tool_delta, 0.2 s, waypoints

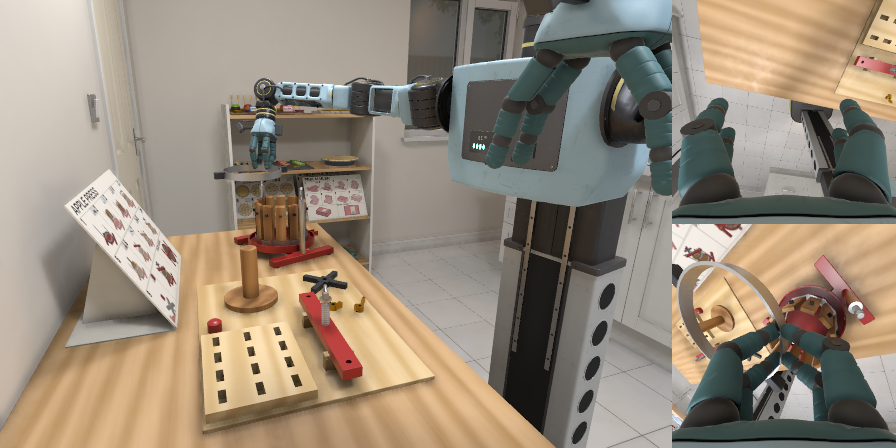R -217 178 1212, -6 93 -35, 16 36 92, 0, tips 18 -9 130, 19 3 129, -19 3 130, -19 -9 131. L 194 44 327, 0 100 0, -51 0 86, 112, tips 19 66 131, 19 -66 131, -19 -66 131, -19 66 131. Base. Camera 1212, 0 28 96, 100 0 0

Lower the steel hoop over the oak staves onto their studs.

R458567510502498496500t500525484i500468475m500464470r500540467 L500500500 B500500500
